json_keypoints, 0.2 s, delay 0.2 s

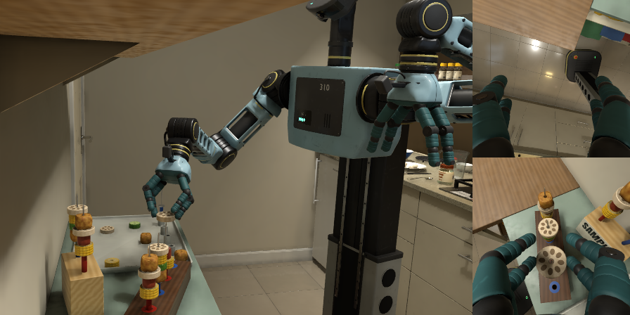R 539 -14 224, 41 48 -77, 76 -64 0, 39, tips 19 -28 131, 19 27 131, -19 29 131, -19 -29 131. L 273 436 427, 0 0 -100, 0 -100 0, 112, tips 19 66 131, 19 -66 131, -19 -66 131, -19 66 131. Base. Camera 937 972 548, -50 -85 -18, -86 50 4
{"right": {"points": [490.1, -72.3, 317.3, 516.5, 4.6, 224.3, 561.4, -33.2, 224.3], "thumb": [18.6, -27.6, 131.0], "index": [18.6, 27.3, 130.9], "middle": [-18.6, 28.9, 131.1], "ring": [-18.6, -28.7, 130.9]}, "left": {"points": [273.2, 436.2, 546.5, 272.9, 369.9, 426.7, 273.0, 501.6, 426.3], "thumb": [18.6, 66.1, 131.0], "index": [18.6, -66.1, 131.0], "middle": [-18.6, -66.1, 131.0], "ring": [-18.6, 66.1, 131.0]}, "base": [0.0, 0.0, 0.000]}

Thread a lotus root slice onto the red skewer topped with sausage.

{"right": {"points": [489.9, -72.6, 278.1, 516.9, 4.6, 185.5, 561.7, -33.3, 185.6], "thumb": [18.6, -27.7, 131.0], "index": [18.6, 27.5, 130.6], "middle": [-18.6, 17.9, 129.1], "ring": [-18.6, -18.7, 129.9]}, "left": {"points": [271.9, 434.8, 547.3, 271.8, 368.7, 427.4, 271.9, 500.4, 427.1]}}
